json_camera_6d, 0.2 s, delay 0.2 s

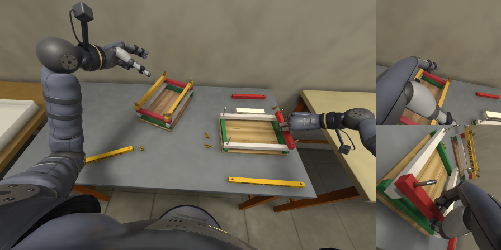R 448 13 661, 0 12 99, -100 -6 1, 14, tips 15 33 124, 24 61 125, 6 61 124, -10 43 56, -22 42 51. L -141 -206 476, 78 18 59, 25 79 -56, 96, tips 15 12 123, 23 -106 124, 6 -106 125, -10 -40 67, -22 -39 60. Base. Camera 625, 0 -59 -81
{"right": {"position": [0.448, 0.013, 0.661], "rotation": [-0.058, 0.991, -0.121, -0.998, -0.058, 0.011], "gripper": 0.014, "thumb": [0.015, 0.033, 0.124], "index": [0.024, 0.061, 0.125], "middle": [0.006, 0.061, 0.124], "ring": [-0.010, 0.043, 0.056], "little": [-0.022, 0.042, 0.051]}, "left": {"position": [-0.141, -0.206, 0.476], "rotation": [0.567, -0.591, -0.574, 0.250, 0.787, -0.564], "gripper": 0.096, "thumb": [0.015, 0.012, 0.123], "index": [0.023, -0.106, 0.124], "middle": [0.006, -0.106, 0.125], "ring": [-0.010, -0.040, 0.067], "little": [-0.022, -0.039, 0.060]}, "base": [0.000, 0.000, 0.000]}

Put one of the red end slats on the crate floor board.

{"right": {"position": [0.448, 0.015, 0.662], "rotation": [-0.058, 0.991, -0.120, -0.998, -0.057, 0.014], "gripper": 0.020, "thumb": [0.015, 0.028, 0.124], "index": [0.024, 0.065, 0.125], "middle": [0.006, 0.065, 0.124], "ring": [-0.010, 0.043, 0.056], "little": [-0.021, 0.041, 0.052]}, "left": {"position": [-0.141, -0.206, 0.475], "rotation": [0.567, -0.591, -0.574, 0.250, 0.787, -0.564], "gripper": 0.096, "thumb": [0.015, 0.012, 0.123], "index": [0.023, -0.106, 0.124], "middle": [0.005, -0.106, 0.125], "ring": [-0.010, -0.041, 0.066], "little": [-0.021, -0.040, 0.061]}, "base": [0.000, 0.000, 0.000]}
